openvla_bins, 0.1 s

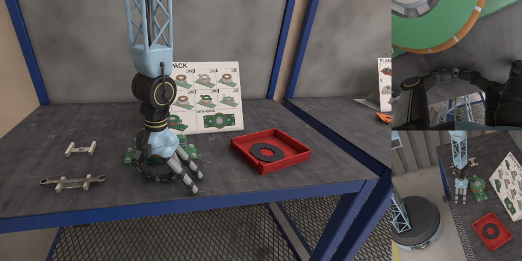R -111 143 641, -4 87 49, 97 16 -20, 6, tips 0 -18 158, 30 121 160, 0 12 160, -30 121 160. Base. Camera 447, 4 -87 -49

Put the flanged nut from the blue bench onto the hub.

128 124 126 128 128 128 0 128 128 128 128 126 129 128 128 128 128 126 129 128 128 128
